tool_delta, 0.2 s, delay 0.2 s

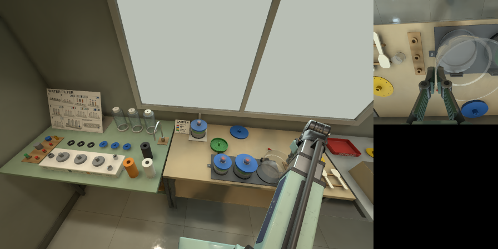R 542 662 439, 1 100 0, -99 1 13, 4. Base. Camera 801, 0 67 74, 100 0 0

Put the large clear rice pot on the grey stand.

R507509501499500500496 B500500500
